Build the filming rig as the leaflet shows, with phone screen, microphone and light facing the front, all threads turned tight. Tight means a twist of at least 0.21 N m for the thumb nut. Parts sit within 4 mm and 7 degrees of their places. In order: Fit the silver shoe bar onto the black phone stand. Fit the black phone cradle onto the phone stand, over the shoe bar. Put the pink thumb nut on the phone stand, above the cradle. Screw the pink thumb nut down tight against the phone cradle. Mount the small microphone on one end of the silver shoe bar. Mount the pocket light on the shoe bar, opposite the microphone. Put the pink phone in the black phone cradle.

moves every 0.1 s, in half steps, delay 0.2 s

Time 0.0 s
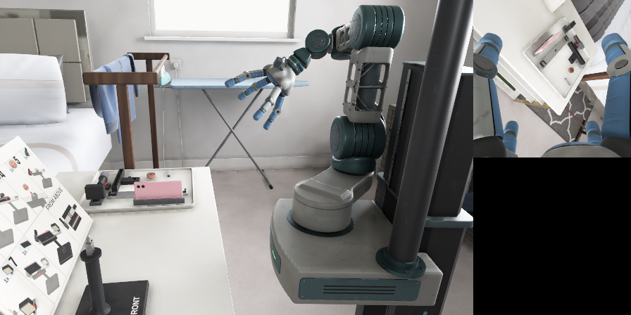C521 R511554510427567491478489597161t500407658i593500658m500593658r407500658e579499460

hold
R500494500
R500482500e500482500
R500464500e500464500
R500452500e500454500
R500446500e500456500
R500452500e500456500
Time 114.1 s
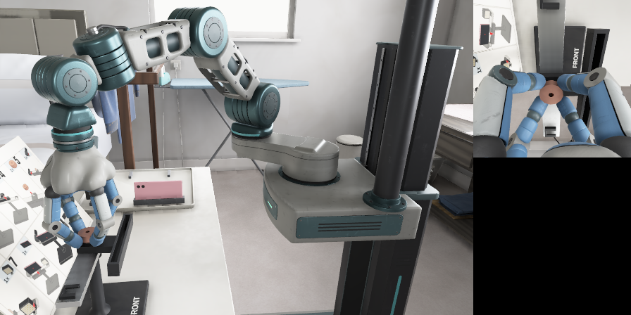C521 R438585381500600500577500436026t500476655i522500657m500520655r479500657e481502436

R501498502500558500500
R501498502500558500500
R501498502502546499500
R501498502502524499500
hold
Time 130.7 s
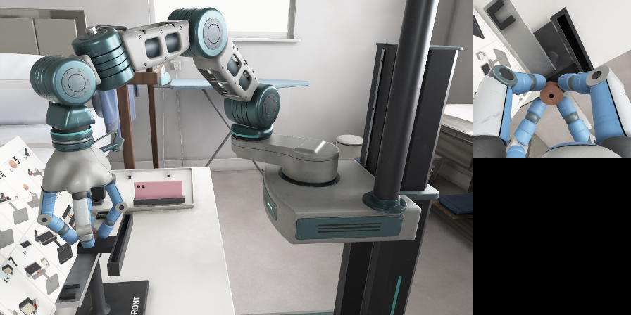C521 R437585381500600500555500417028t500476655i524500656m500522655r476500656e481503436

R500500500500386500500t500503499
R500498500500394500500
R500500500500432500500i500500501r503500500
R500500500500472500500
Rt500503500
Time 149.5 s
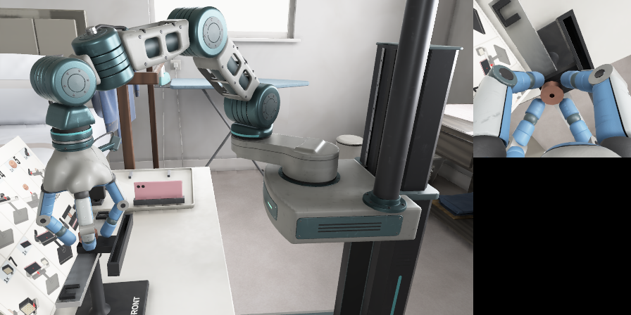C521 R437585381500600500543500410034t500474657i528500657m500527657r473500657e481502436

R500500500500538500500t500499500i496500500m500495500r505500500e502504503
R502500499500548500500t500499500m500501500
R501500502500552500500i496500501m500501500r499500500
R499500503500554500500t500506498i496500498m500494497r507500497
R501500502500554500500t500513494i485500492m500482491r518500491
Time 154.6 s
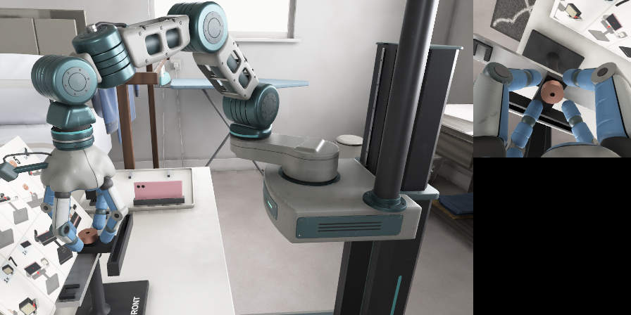C521 R437584381500600500498500600047t500467657i533500657m500533658r467500658e481500436

R500500500500388500500
R501500502500388500500
R500500500500388500500
R500500500500388500500
R500500500500388500500
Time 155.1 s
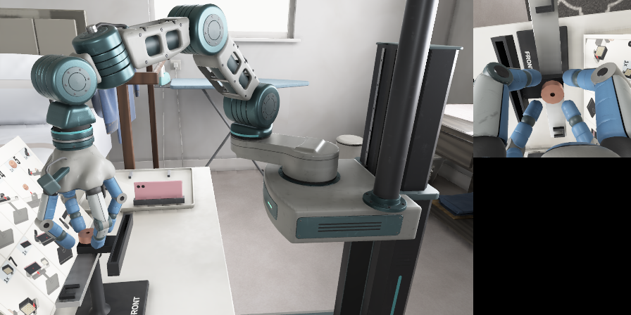C521 R437584381500600500420500560047t500467657i533500657m500533658r467500658e481501436

R500500500500388500500
R500500500500388500500e499510503
R500500500500388500500
R501500502500388500500
R500500500500388500500
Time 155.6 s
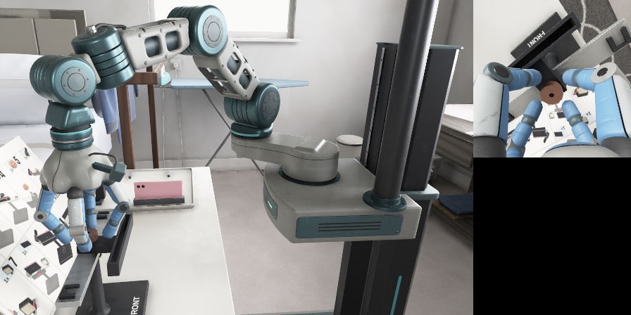C521 R437584381500600500410500456047t500467657i533500657m500533658r467500658e480502436

R500500500500388500500
R501500502500388500500
R500500500500388500500
R499500498498388501500e501504502
R500498500498390501500
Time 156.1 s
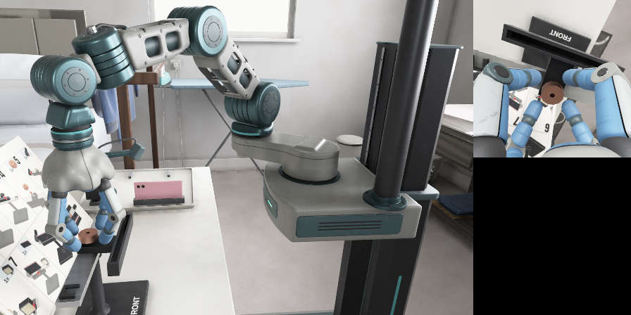C521 R437584381501600500489500401047t500467657i533500657m500533658r467500658e480502436

R501498502501390502500
R500498500501388502500
R500500500500388500500e498510501
R498500501500388500500
R501500502500388500500
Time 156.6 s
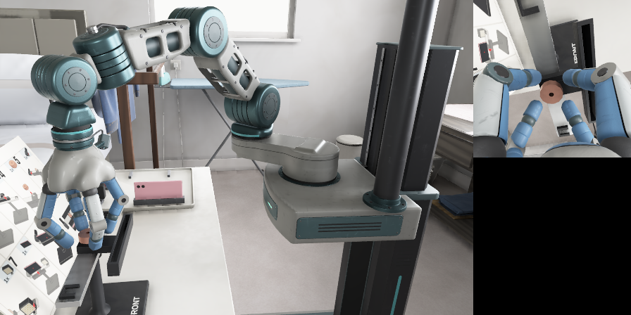C521 R437584381500600500578500437047t500467657i533500657m500533658r467500658e481503436

R501500497498388501500
R499500498498388501500
R499500503500388500500
R501500502501396502500
R502500499500434500500
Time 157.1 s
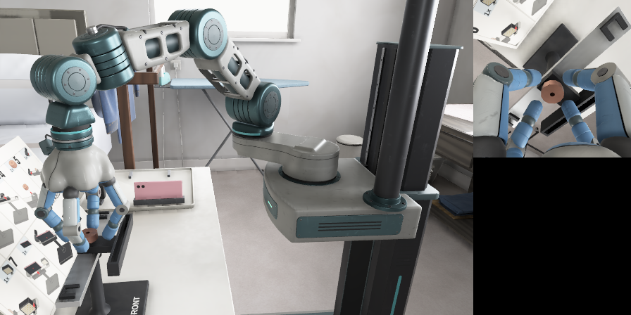C521 R437584381501600500595499532047t500467657i533500657m500533658r467500658e481503436

R500500500500474500500
R498500501
hold
hold
Rt500504500i496500500m500495500r505500500
hold
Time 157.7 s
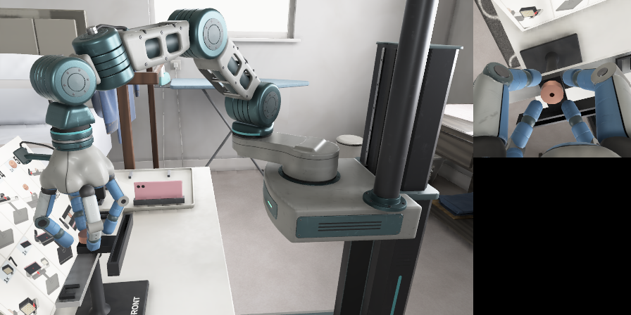C521 R437584381500600500581500559047t500467657i533500657m500533658r467500658e481503436

R500500500500502500500t500504500i496500500m500495500r505500500
Rt500504500i496500500m500495500r505500500
R500500500500502500500t500504500i496500500m500495500r505500500
R500500500500504500500t500504500i496500500m500495500r505500500e502506503
R500500500500516500500t500504500i496500500m500495500r505500500e501506502
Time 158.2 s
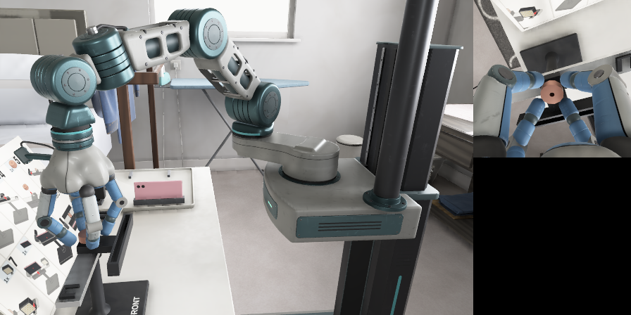C521 R437584381500600500582500558034t500473657i527500657m500526658r474500658e481503436

R500500500500532500500t500504500i496500500m500495500r505500500
R500498500500564500500t500504500i496500500m500495500r503500500
R500500500500596500500t500499500i499500500m500498499
R500500500500612500500t500506497i490500495m500488494r512500494
R500500500500614500500t500513493i480500489m500478488r522500488e500502500
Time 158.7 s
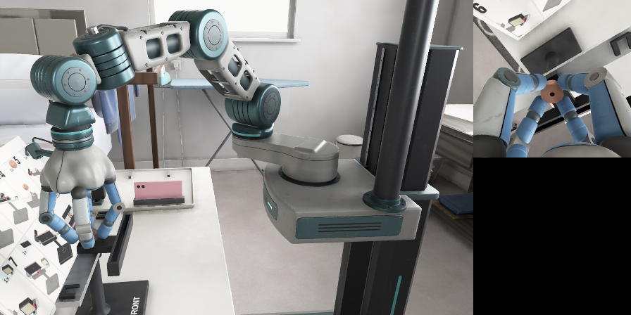C521 R437584381500600500598500517027t500477658i524500658m500522659r477500658e481503436

R500500500500614500500t500519490i473500484m500471483r529500483
R501498502500616500500
R501498502500616500500
R501498502500616500500t500517492i475500486
R501498502500616500500e500506500
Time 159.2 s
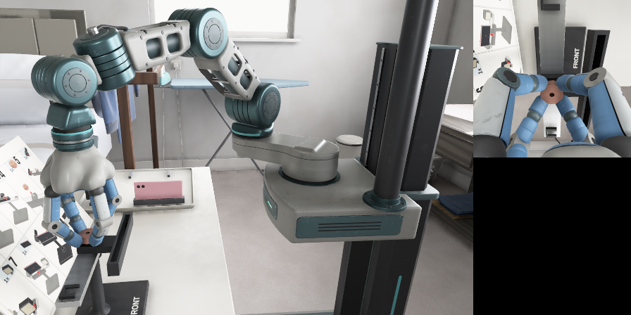C521 R437585381500600500573500432024t500478656i522500656m500521657r479500657e481503436

R501498502501616497500
R501498502499614498500
R501498502500606500500
R501496502500570500500
hold
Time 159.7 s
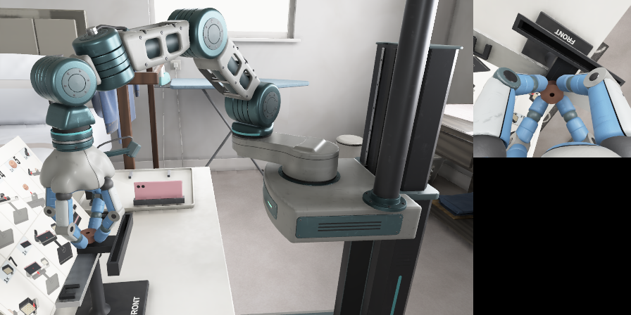C521 R437585381500600500480500402023t500478656i522500656m500521657r479500657e481503436

hold
R503498501500500500500
hold
hold
R503496501502518499500
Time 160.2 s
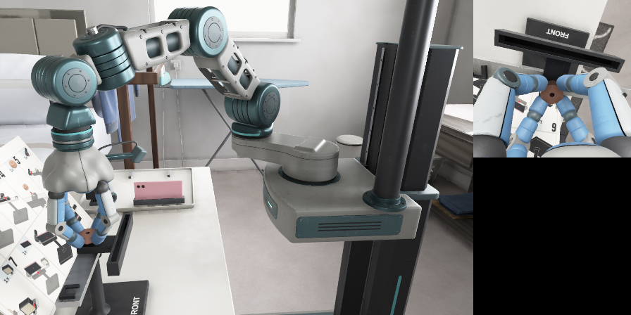C521 R437585381500600500459500409023t500478656i522500656m500521657r479500657e481502436

R501496502502540499500
R501498502500568500500
R503498501500590500500
R503498501499602498500
R503498501499604498500e500500504
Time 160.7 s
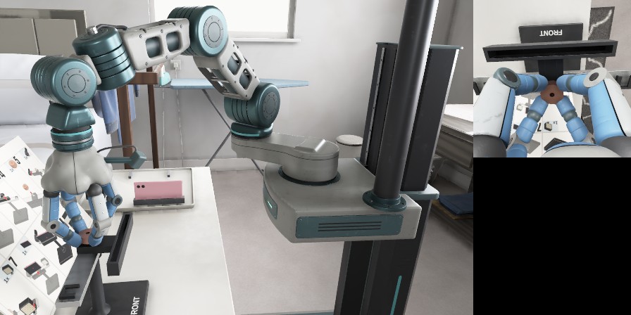C521 R437585381500600500423500436023t500478656i522500656m500521657r479500657e481502436

R503496501500604500500
R502496499500602500500
R502498499500602500500
R502496499500604500500e500500500
R502496499500604500500
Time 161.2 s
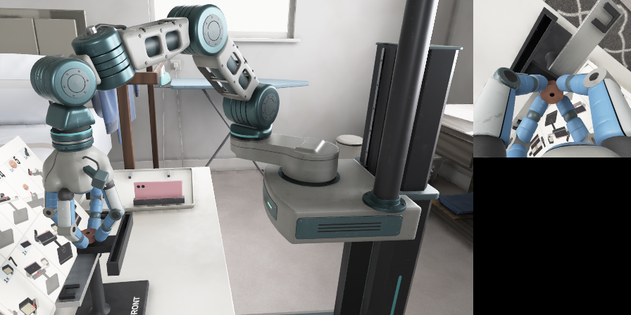C521 R437585381500600500403500522023t500478656i522500656m500521657r479500657e481501435

R502498499498604501500
R500496500498604501500
R500496500500602500500
R500498500500602500500e500500500
R500496500500604500500
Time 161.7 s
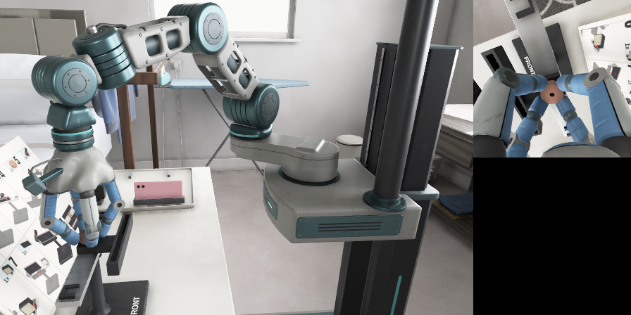C521 R437585381500600500452500588023t500478656i522500656m500521657r479500657e481501435

R500496500498604501500
R500498500500596500500
R500496500500562500500
R500496500500526500500
hold
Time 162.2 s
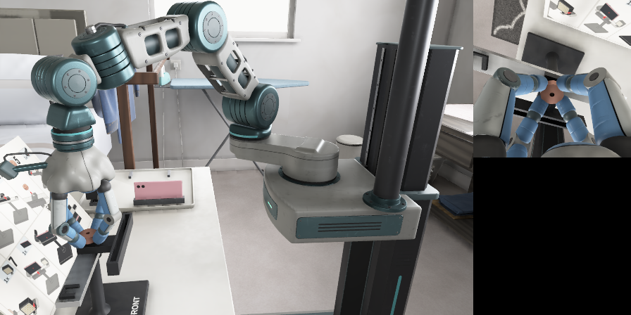C521 R437585381501600500539499592023t500478656i522500656m500521657r479500657e481500435

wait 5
R500494500
hold
hold
Rt500508496i487500494m500485493r515500493
Rt500499500i501500500m500499500r501500500
R500496500500498500500t500498500i502500500m500502500r498500500
R500496500t500496500i504500500m500504500r496500500
R500498500500496500500t500491500i509500500m500511499r489500499
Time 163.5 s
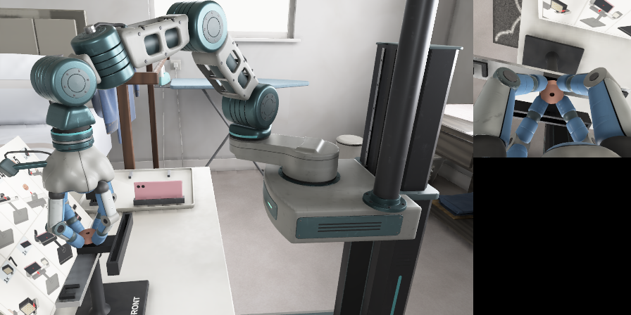C521 R437585381500600500541499591025t500477657i522500657m500521658r478500658e481500435

R500500500500494500500i509500500m500512499r489500499
R501502502500486500500t500494501m500508500r492500500
R501500502500470500500m500503500r497500500
R501500502500438500500e500510504
R500500500500408500500
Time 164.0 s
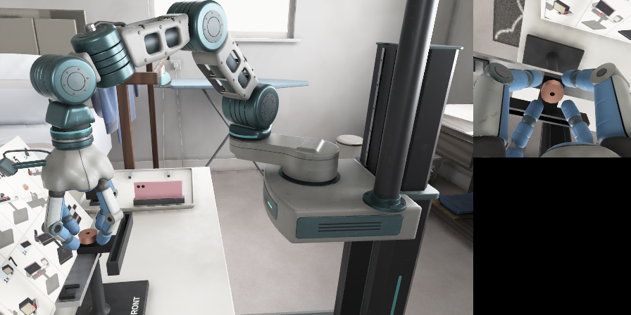C521 R437584381500600500535500594047t500468657i532500657m500533657r467500657e481500435

R500500500500392500500i500500501
R500500500500388500500
R500500500500388500500
R501500502500390500500
R500500500500390500500
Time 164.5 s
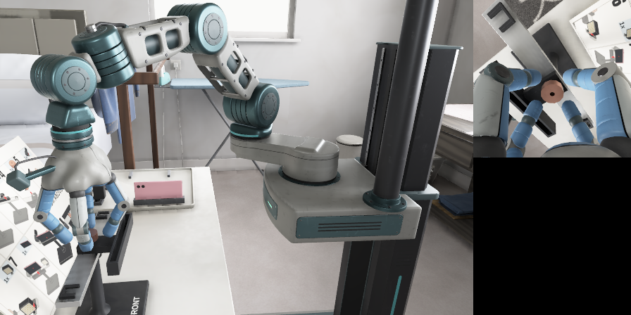C521 R437584381500600500450500587048t500467658i533500658m500534657r467500657e481501436

R500500500500390500500e498510501
R500500500500388500500
R501500502500388500500
R500500500500390500500
R499500498500390500500
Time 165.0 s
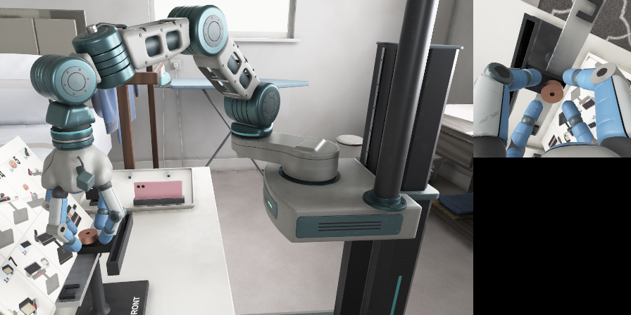C521 R437584381500600500400500505048t500467658i533500658m500534657r467500657e481502436

R498500501500390500500
R500498500500388500500e502506503
R500498500500388500500
R500500500500388500500
R500500500500390500500
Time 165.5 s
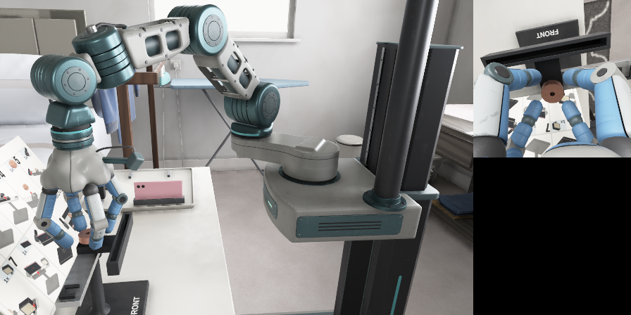C521 R437584381500600500441500419048t500467658i533500658m500534657r467500657e481502436

R500500500500390500500
R500500500500390500500e501504502
R500500500500388500500
R500500500500388500500
R500500500501390502500
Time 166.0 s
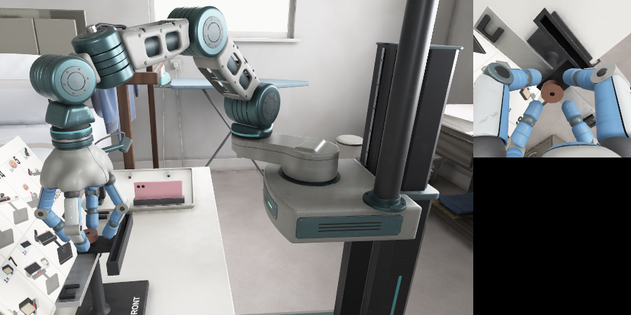C521 R437584381501600500536500407048t500467658i533500658m500534657r467500657e480503436

R501500502499390503500e504504502
R503500501498388501500
R501500502500388500500
R499500498500396500500
R499500498500434500500
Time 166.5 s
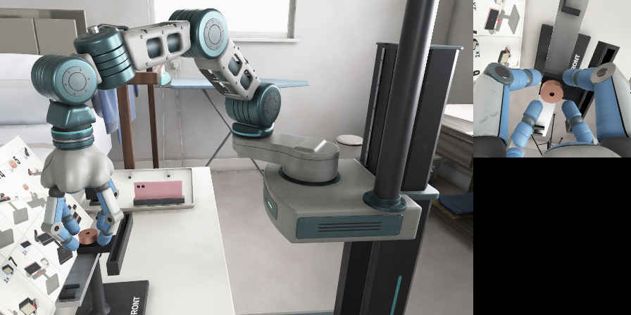C521 R437584381500600500598500480048t500467658i533500658m500534657r467500657e481503436

R500498500500474500500
hold
R500500500
hold
hold
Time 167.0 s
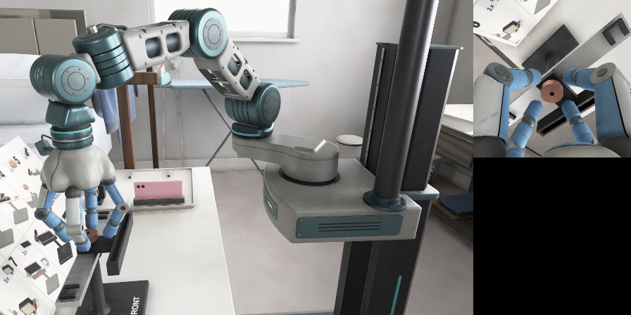C521 R437584381501600500598499519048t500467658i533500658m500534657r467500657e481503436

hold
R502502499
R500504500
hold
hold
hold
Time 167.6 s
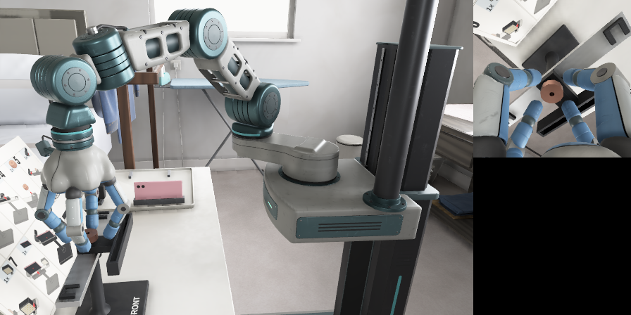C521 R437585381500600500598500519048t500467658i533500658m500534657r467500657e481503436

Rt500505500i494500500m500495500r505500500
hold
R500500500500502500500t500505500i494500500m500495500
Rt500505500i494500500m500495500r505500500
R500500500500502500500t500505500i494500500m500495500r505500500
R500500500500504500500t500505500i494500500m500495500r505500500
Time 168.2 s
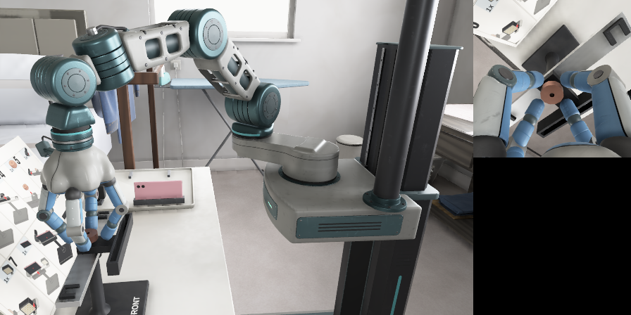C521 R437585381500600500598500519039t500472658i528500658m500529657r471500657e481503436

R502498499500516500500t500505500i494500500m500495500r505500500
R502498499500532500500t500501500i499500499m500495500r505500500
R502500499500562500500t500502499i496500498m500499499r501500499e500506500
R500500500500592500500t500509496i485500493m500489495r511500495
R501500502500608500500t500516492i475500487m500479489r521500489
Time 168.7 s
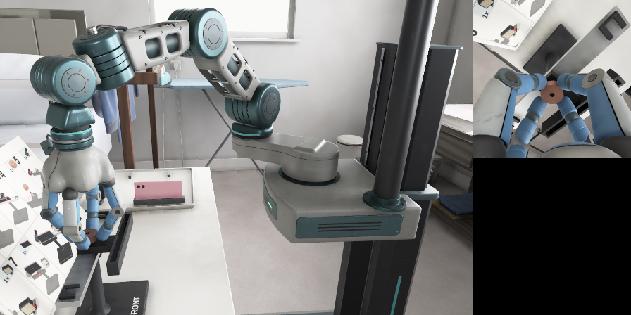C521 R437585381500600500600500501028t500476658i524500659m500524658r476500658e481503436

R500500500500612500500t500520489i469500482m500472484r528500484
R500498500500612500500t500519490i471500483
R500498500500612500500m500474485e500502500
R500498500500612500500
R500498500500606500500r526500485
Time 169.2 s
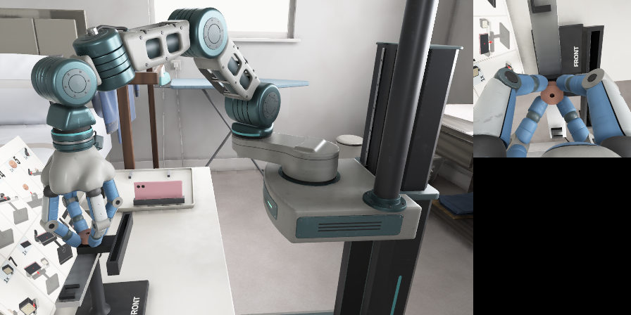C521 R437585381500600500558500419024t500479657i521500658m500522657r478500657e481503436

R500498500500568500500
R500498500500528500500
Rt500516492i474500485m500477487r523500487
Rt500512494i479500489m500482490r518500490
Rm500482491
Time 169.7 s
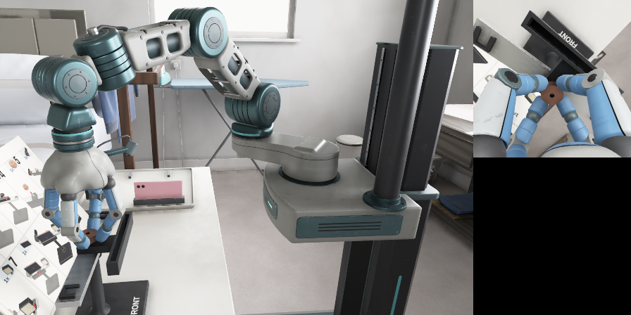C521 R437585381500600500501500400024t500479657i521500658m500522657r478500657e481503436

hold
Rr519500491
R500496500
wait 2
R500496500500524500500
R500496500500550500500
R500496500500562500500
R500496500500564500500t500515493i476499487m500479489r522499488
R500496500500564500500t500516492i474499485m500476487r524499487e501502502
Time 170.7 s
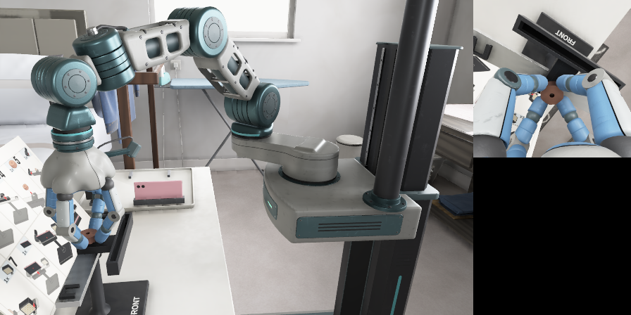C521 R437585381500600500479500402025t500478657i521500658m500522657r478500657e481502436

R500496500500562500500t500518491i471499483m500474485r527499485
R500496500500562500500
R500496500500564500500i471499483
R500496500500564500500i471499483r526499485
R500496500500558500500t500513494i478499489m500481491r519499490
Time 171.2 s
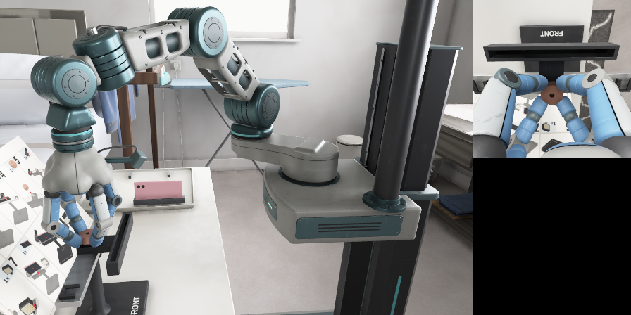C521 R437585381500600500434501425024t500479657i521500658m500522657r478500657e481502436

R500496500500538500500i479499489m500482491r519499490
Ri479499489r519499490
Ri478499488m501480490r520499490
Rt500515493i475499486m501478488r523499488
Rt500517491i472499484m501475486r525499486
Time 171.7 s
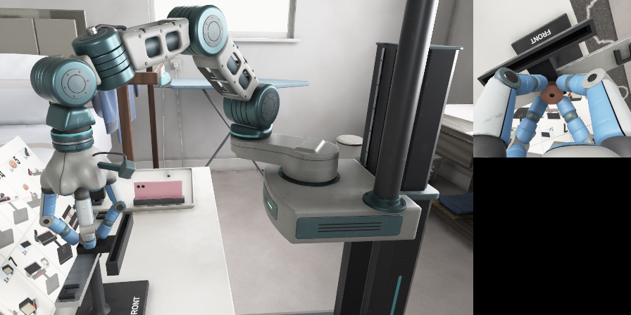C521 R437585381500600500410500456025t500478657i521500658m500522657r478500657e481502435

Rt500518491i471499483m501474485r527499485
Ri471499483r527499485
R500494500i471499483r527499485
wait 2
R500494500500526500500
R500494500500552500500
R500494500500564500500e502500503
R501494502498564501500
R501494502500562500500
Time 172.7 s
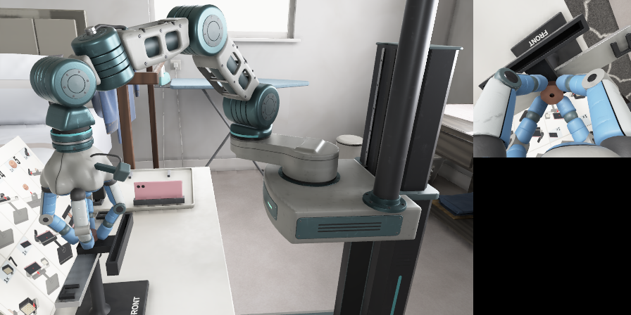C521 R437585381501600500404501472024t500479657i521500658m500522657r478500657e481501435

R500494500500562500500i471499483m501474485r527499484
R500494500500564500500i471499483m501474485r527499485
R501494502500564500500i471499483m501474485r527499484
R501494502500564500500i471499483m501474485r527499484e501500502
R501494502500560500500i471499483m501474485r527499484
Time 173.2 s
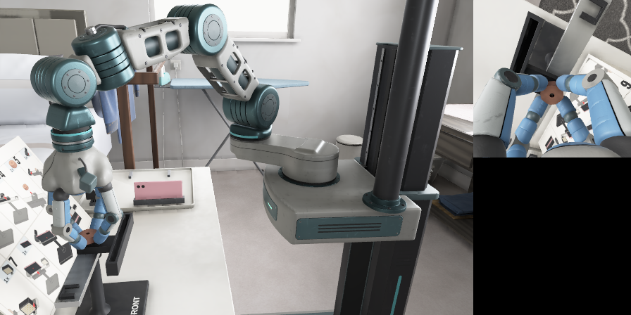C521 R437585381500600500406500533024t500479657i521500658m500522657r478500657e481501435

R501494502500540500500i471499483m501474485r527499484
Ri471499483m501474485r527499484
Ri471499483m501474485r527499484
Ri471499483m501474485r527499484
Ri471499483m501474485r527499484
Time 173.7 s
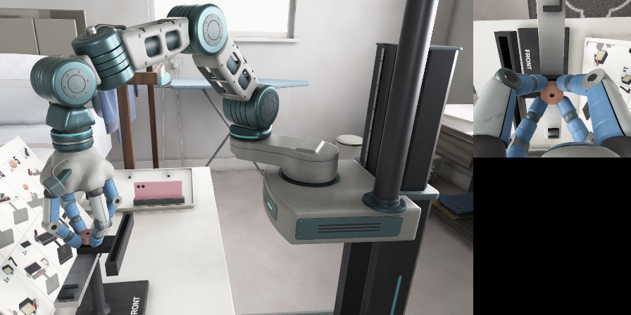C521 R437585381500600500421500562025t500479657i521500658m500522657r478500657e481501435

R501494502500520500500i471499483m501474485r527499484
R501494502500548500500i471499483m501474485r527499484
R501494502500554500500i471498483m501474485r527498484
R501494502500532500500i471498483m501474485r527498484
R501494502500512500500i471498483m501474485r527498484
Ri471498483m501474485r527498484
